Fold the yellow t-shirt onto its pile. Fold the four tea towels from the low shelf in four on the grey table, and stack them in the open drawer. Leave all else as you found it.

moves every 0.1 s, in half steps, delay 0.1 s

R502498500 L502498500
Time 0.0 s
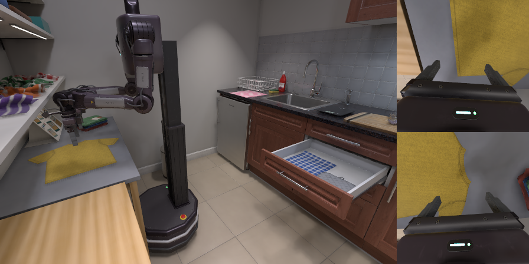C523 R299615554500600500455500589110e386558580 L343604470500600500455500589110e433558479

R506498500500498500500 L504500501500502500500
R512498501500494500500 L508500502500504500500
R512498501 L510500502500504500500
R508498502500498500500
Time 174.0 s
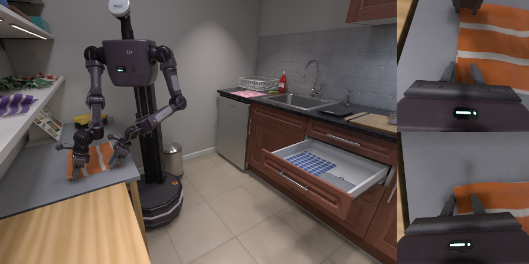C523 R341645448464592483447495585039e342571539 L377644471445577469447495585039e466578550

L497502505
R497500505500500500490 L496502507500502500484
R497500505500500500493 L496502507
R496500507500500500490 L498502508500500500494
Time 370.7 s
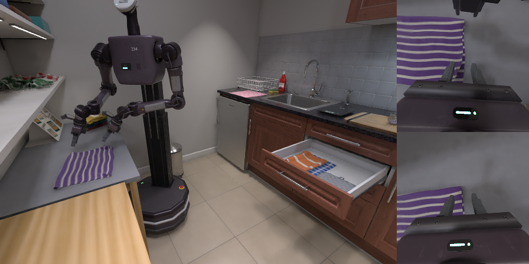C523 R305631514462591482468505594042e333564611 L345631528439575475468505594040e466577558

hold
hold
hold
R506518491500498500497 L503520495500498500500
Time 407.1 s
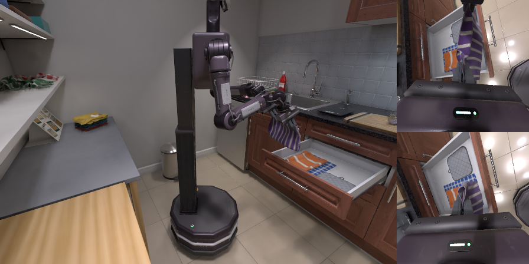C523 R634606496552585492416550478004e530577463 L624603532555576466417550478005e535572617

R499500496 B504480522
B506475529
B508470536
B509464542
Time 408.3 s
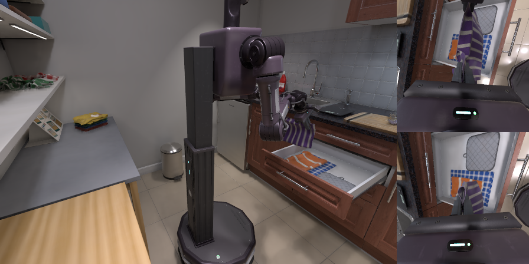C523 R657606502550585516434550444004e573578430 L632604531564576493434550444005e516572573

B519435578
B519434579
B519433579
B519433580
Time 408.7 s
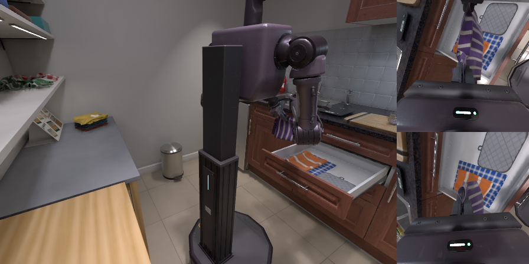C523 R668606511545585528450550429004e604578421 L637604532564576509450550430005e514572545

B519434579
B519435578
B519436576
B518438574
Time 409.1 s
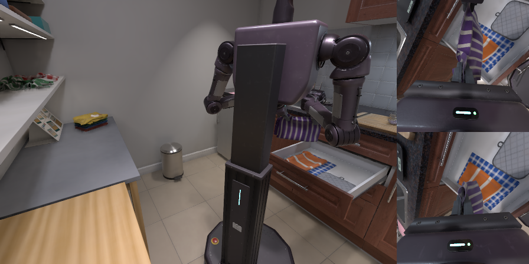C523 R677606521537585538469550419004e636578418 L641604534560576524468550420005e519572517

B516441570
B515444567
B515447563
B513451558
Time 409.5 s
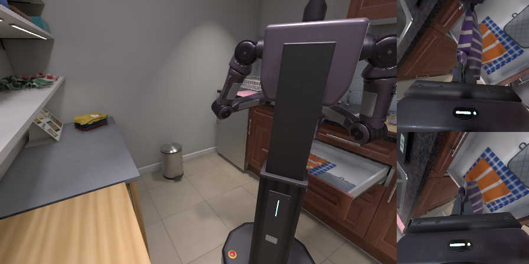C523 R682606532528585545487550414004e666578423 L645604537553576537487550415005e529572493

B512455553
B510459548
B509464543
B508469537
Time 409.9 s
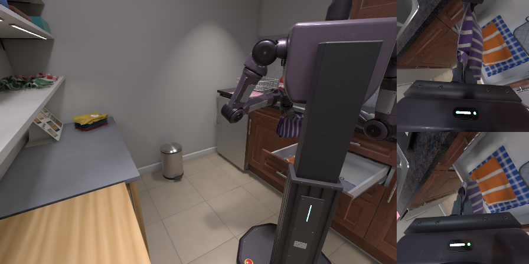C523 R685606541520585549501550413004e687577431 L647604540547576545500550414005e540572477

B506475530
B504481523
B503486516
B502492509
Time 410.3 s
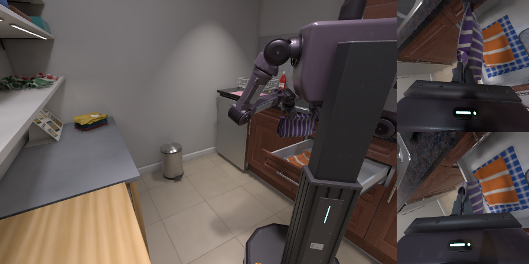C523 R685606545516585550508550414004e698577437 L648604542543576549508550414005e548572468

hold
hold
hold
hold
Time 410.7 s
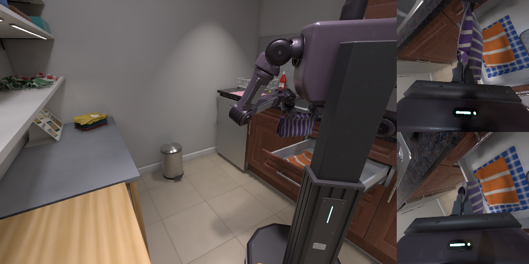C523 R685606546515585551509550414004e700577438 L647604542542576549509550414005e549572467

hold
hold
hold
hold
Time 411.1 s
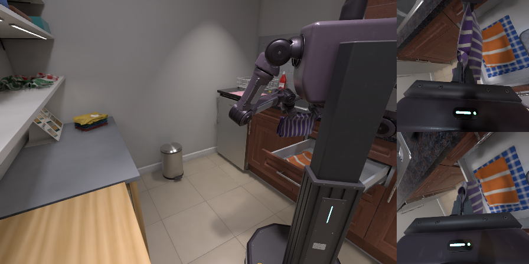C523 R685606546515585551509550414004e700577438 L647604542542576549509550414005e549572467

hold
hold
L501500496
R506502493498498500500 L506502491498498500500
R511506488496496499500 L512506485496496499500
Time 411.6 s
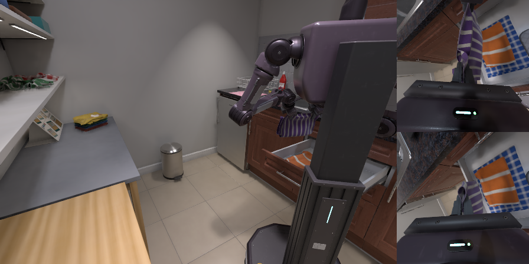C523 R685606546515585550509550414004e700577438 L648604542542576549509550414005e549572467

R518510484496492499500 L520510476494492499500
R526514480494490499500 L527514468494488500500
R529518476492488498500 L535518461492488500500
R531520475490488498500 L539520460490488498500
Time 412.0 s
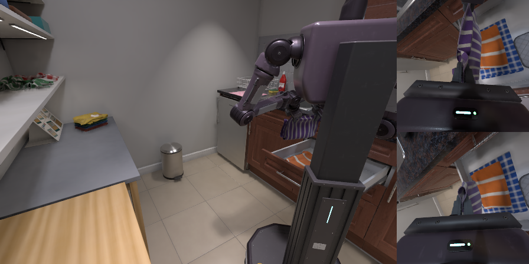C523 R690609543513587548515546412004e697578433 L653607536539579548515546412005e551572468

R534520473488488499500 L539522458490486498500
R535520474488486499500 L538522456490486499500
R534520473490486498500 L538520456488486499500
R534520473490486498500 L538520456488486499500
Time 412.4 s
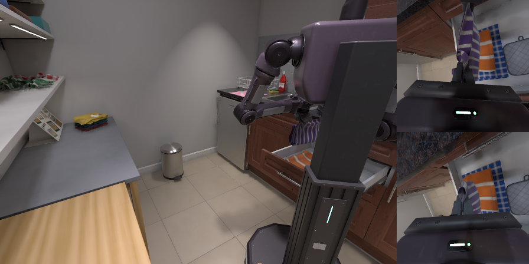C523 R697614537510591541525538411004e690579428 L662612527536582545524538411005e556573473

R534520471490486498500 L538520456490486499500
R532522471490488498500 L539520458490486499500
R534520473488488497500 L539522458488486497500
R533520475488486497500 L538520456488488497500
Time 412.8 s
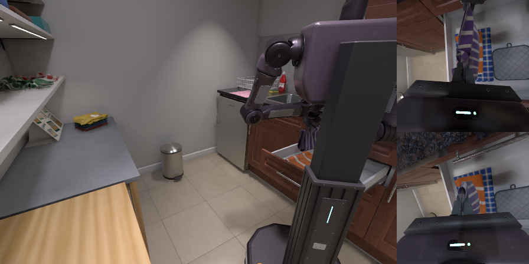C523 R705619531507593535534531411004e685579425 L671617518531585542534530411005e564574477

R531518477490488498500 L535518459490488499500
R526516478492490500500 L529516466492490500500
R519510482494492499500 L521512474494492499500
R511506488496494499500 L513508481496494499500
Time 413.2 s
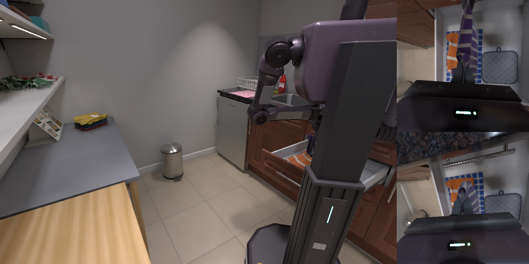C523 R712623527505596529542524413004e682578425 L678621510529588538542524412005e573575477

hold
hold
hold
L499498498
